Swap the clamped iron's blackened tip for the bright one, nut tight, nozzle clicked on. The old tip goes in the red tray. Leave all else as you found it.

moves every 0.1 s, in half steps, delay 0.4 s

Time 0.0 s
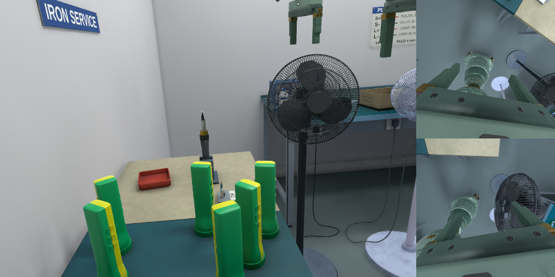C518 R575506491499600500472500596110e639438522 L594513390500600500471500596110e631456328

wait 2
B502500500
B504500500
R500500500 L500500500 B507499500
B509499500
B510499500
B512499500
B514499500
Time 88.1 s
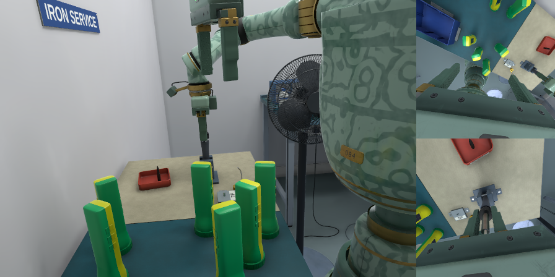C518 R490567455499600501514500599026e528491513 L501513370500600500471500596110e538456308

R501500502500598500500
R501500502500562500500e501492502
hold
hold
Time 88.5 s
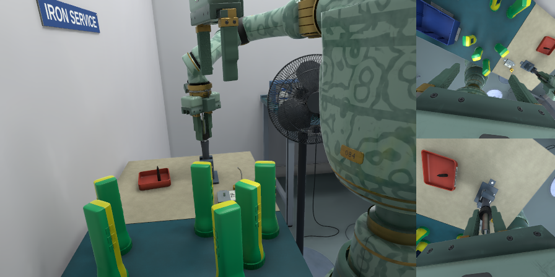C518 R490567455499600501576500565026e529492513 L501513370500600500471500596110e538456308

hold
R500500500500500500512
hold
hold
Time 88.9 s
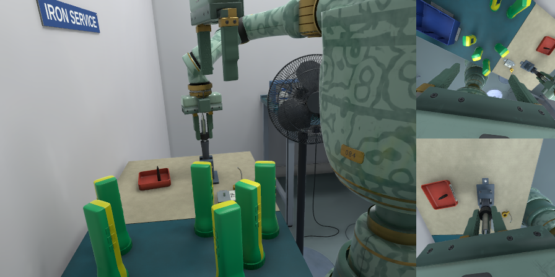C518 R490567455499600501597501522026e528491513 L501513370500600500471500596110e538456308

hold
R502498499500474500500
R500498500500430500500
R500500500500400500500
R502500499500392500500
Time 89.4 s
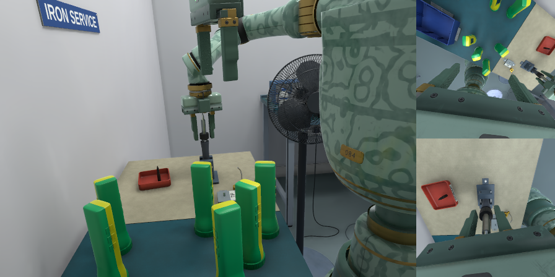C518 R490567455499600501598501522038e528491513 L501513370500600500471500596110e538456308

R501498497501390502500
R502500499500390500500
R502500499500392500500
R500498500500392500500
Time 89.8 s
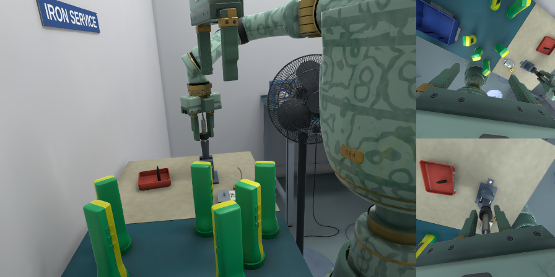C518 R490567455499600501578500562038e528491513 L501513370500600500471500596110e538456308

R499498498500390500500e497498499
R501500497500390500500
R501498497501390502500
R502498499501390502500
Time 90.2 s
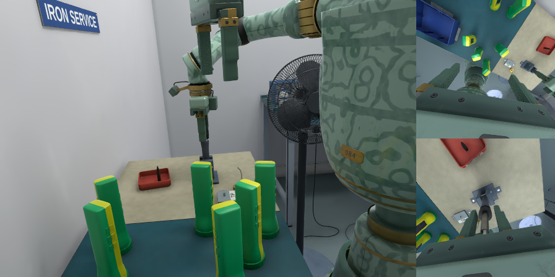C518 R490567455499600500506500600038e529492513 L501513370500600500471500596110e538456308

R500498500500392500500
R500500500502392499500
R500500500502390499500e495496497
R503498501500390500500
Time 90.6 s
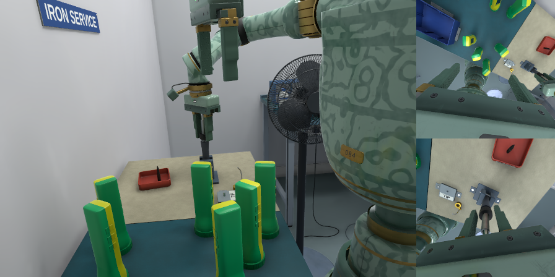C518 R490567454499600500438499578038e529492513 L501513370500600500471500596110e538456308

R503498501500390500500
R503500501501390502500
R500500500501392502500
R500498500500392500500
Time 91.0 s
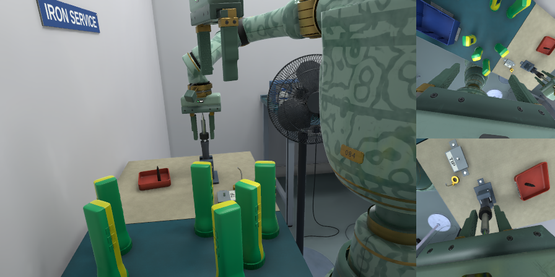C518 R490567454499600501400499496038e528492513 L501513370500600500471500596110e538456308

R500498500500390500500
R500498500500390500500
R502500499500390500500
R502500499500390500500e497494499
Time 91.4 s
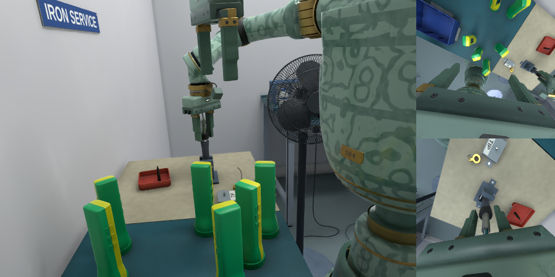C518 R490567455499600501436500424038e529493513 L501513370500600500471500596110e538456308

R501498502500390500500
R500498500501392502500
R503500501500392500500
R500498500500392500500
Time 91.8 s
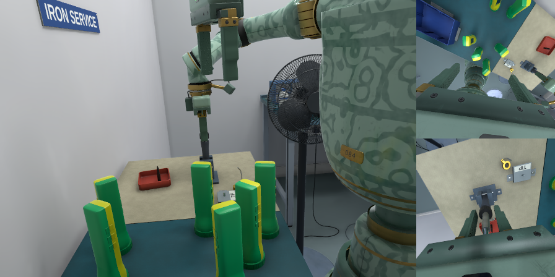C518 R490567455499600500514501401038e529493513 L501513370500600500471500596110e538456308

R500498500500418500500
R502498499500462500500
R502500499
hold
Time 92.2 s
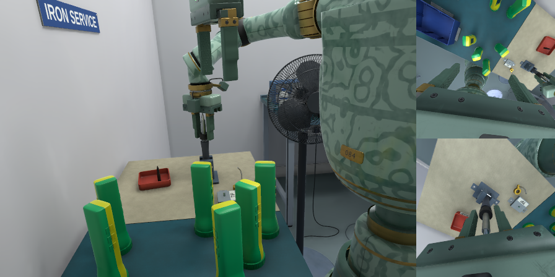C518 R490567455499600501582501443038e529493513 L501513370500600500471500596110e538456308

R500500500500500500462
hold
hold
hold
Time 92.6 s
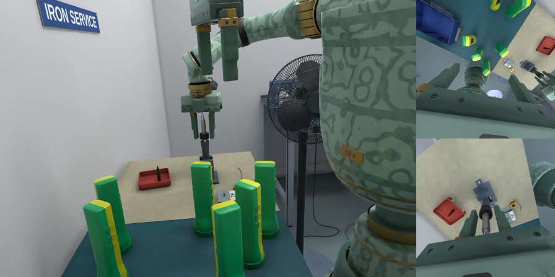C518 R490567455499600501597501477038e529493513 L501513370500600500471500596110e538456308

R500498500500526500500
R500498500500570500500
R500500500500600500500
R500500500500608500500
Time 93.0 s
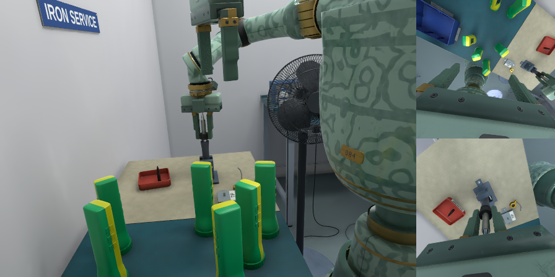C518 R490567455499600500597501478026e529493513 L501513370500600500471500596110e538456308

R500500500500608500500
R500500500500608500500e498490501
R500500500500610500500
R500500500500610500500
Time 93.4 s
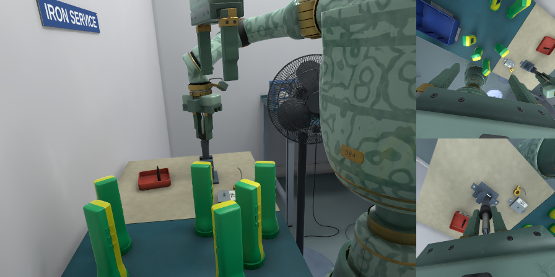C518 R490567455499600500578501437026e529493513 L501513370500600500471500596110e538456308

R500500500500610500500
R500500500500610500500
R500500500500610500500
R500500500500610500500
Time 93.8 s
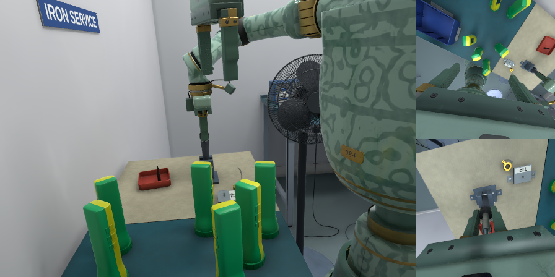C518 R490567455499600501495501400026e529492513 L501513370500600500471500596110e538456308

R500500500500608500500
R500500500500608500500
R500500500498610501500
R500500500498610501500
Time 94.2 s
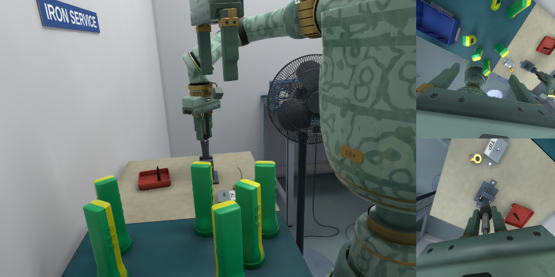C518 R490567455499600501423500437026e529492513 L501513370500600500471500596110e538456308

R500500500500610500500e498492501
R500500500500610500500
R500500500500610500500
R500500500500610500500
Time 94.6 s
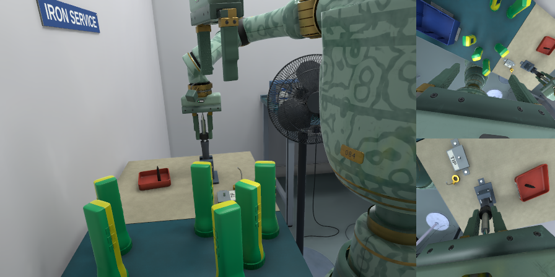C518 R490567454499600501401499514026e529493513 L501513370500600500471500596110e538456308

R500500500500610500500
R501500502498608501500
R501500502500608500500
R501500502500610500500
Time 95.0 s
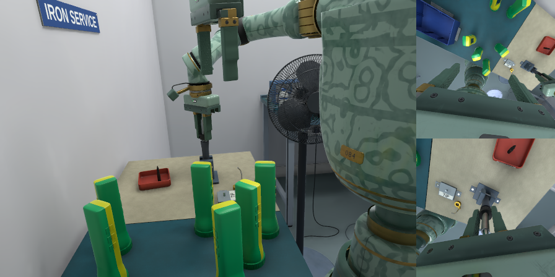C518 R490567455499600501444499583026e528492513 L501513370500600500471500596110e538456308

R501500502500610500500
R501500502500610500500e501492502
R501500502500608500500
R501500502500606500500
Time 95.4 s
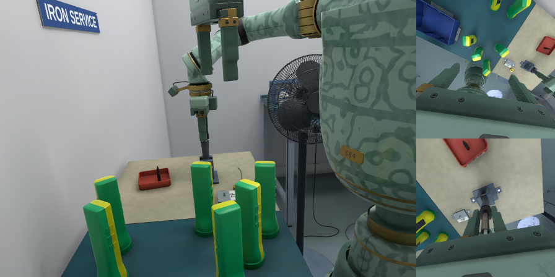C518 R490567455499600501514500599026e528492513 L501513370500600500471500596110e538456308

R501500502500582500500
R501500502500540500500
hold
hold
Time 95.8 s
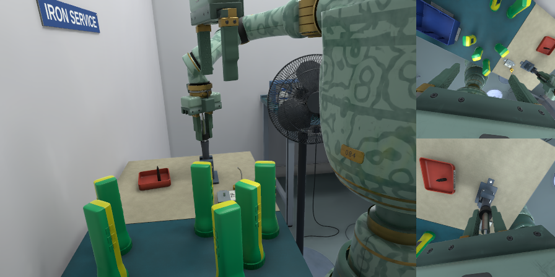C518 R490567455499600501583500556026e528491513 L501513370500600500471500596110e538456308

R501500502500498500512
hold
hold
hold
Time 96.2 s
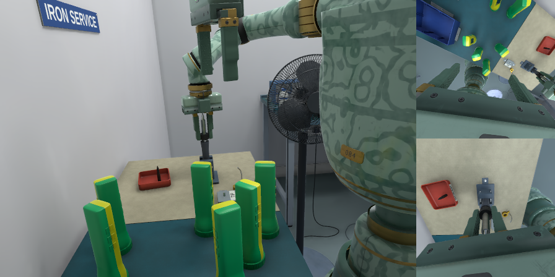C518 R490567455499600500598501522026e528491513 L501513370500600500471500596110e538456308

R499498498500492500500
R499498498500454500500
R502498499500412500500
R502500499500394500500
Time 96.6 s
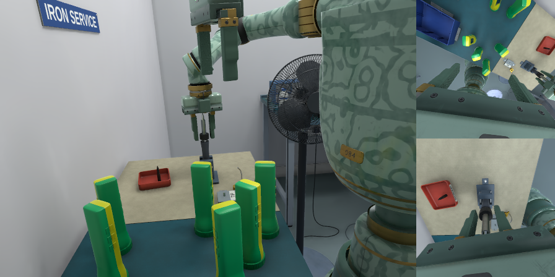C518 R490567455499600501597501522038e529491513 L501513370500600500471500596110e538456308

R502500499500392500500
R499498498501390502500
R502498499500390500500e501496502
R502498499500390500500
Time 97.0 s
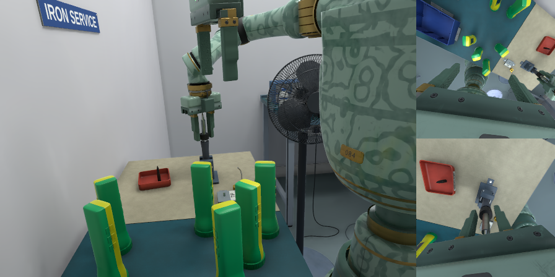C518 R490567455499600501578500562038e528491513 L501513370500600500471500596110e538456308

R499498498500390500500
R502500499500390500500
R502500499500392500500
R500500500501392502500
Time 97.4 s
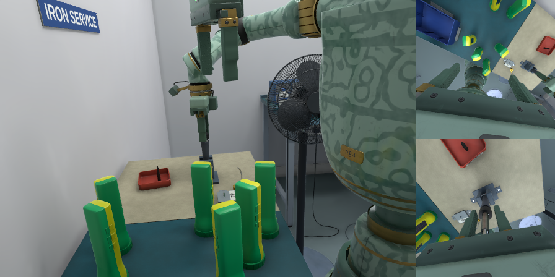C518 R490567455499600500516500599038e529492513 L501513370500600500471500596110e538456308

R500498500501390502500
R502498499502390499500e498494501
R502500499502390499500
R500498500500390500500
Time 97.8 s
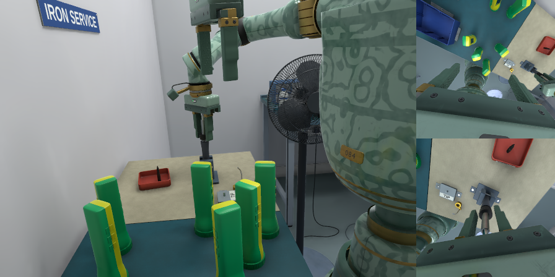C518 R490567454499600500430499572038e529492513 L501513370500600500471500596110e538456308

R501500502500390500500
R501500502501392502500
R500498500501392502500
R502498499500390500500
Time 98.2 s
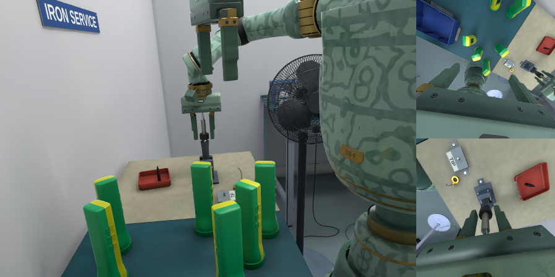C518 R490567454499600501400499496038e528492513 L501513370500600500471500596110e538456308

R502498499500390500500
R500500500500390500500
R500498500500390500500e497496499
R502498499500392500500
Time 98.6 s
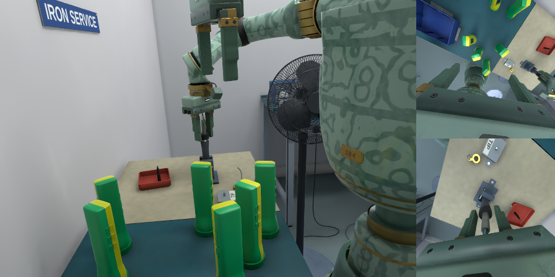C518 R490567455499600501436500423038e529493513 L501513370500600500471500596110e538456308

R500498500501392502500
R501500502501390502500
R503500501500390500500
R503498501500392500500
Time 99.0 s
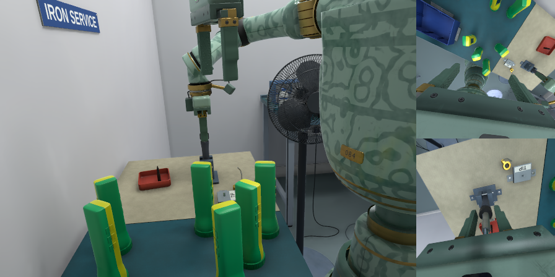C518 R490567455499600500514501401038e529493513 L501513370500600500471500596110e538456308

R500498500500402500500
R500500500500440500500
R500500500500478500500
hold
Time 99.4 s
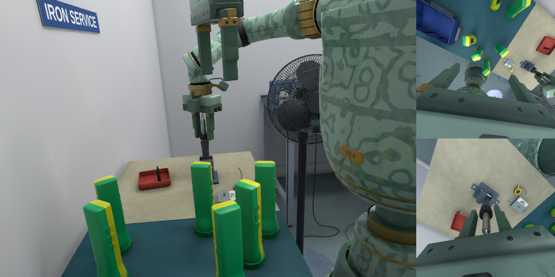C518 R490567455499600501576501435038e529493513 L501513370500600500471500596110e538456308

R502498499500500500462
hold
hold
hold
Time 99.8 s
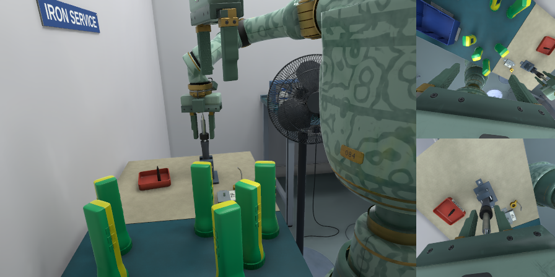C518 R490567455499600500598501478038e529494513 L501513370500600500471500596110e538456308

R500500500500508500500
R500500500500548500500
R500500500500588500500e498490501
R500500500500606500500
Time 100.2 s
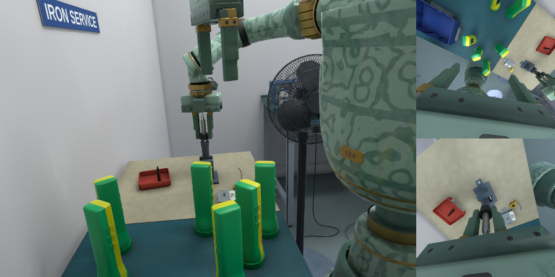C518 R490567455499600500598501478026e529494513 L501513370500600500471500596110e538456308

R500500500500610500500
R499500498500608500500
R499500498500608500500
R498500501498610501500
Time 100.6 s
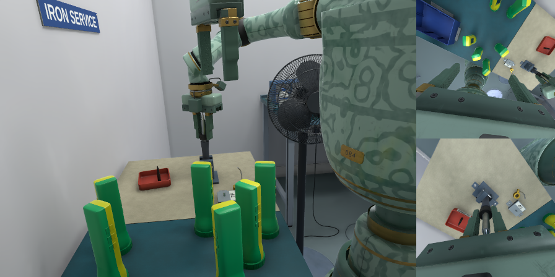C518 R490567455499600500578501437026e529493513 L501513370500600500471500596110e538456308

R498500501498610501500
R498500501498610501500
R498500501498610501500
R498500501498610501500
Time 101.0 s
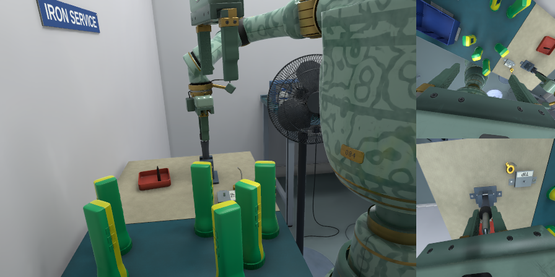C518 R490567455499600501517501401026e529493513 L501513370500600500471500596110e538456308

R498500501498610501500
R498500501498610501500e501492502
R498500501498610501500
R500500500498610501500
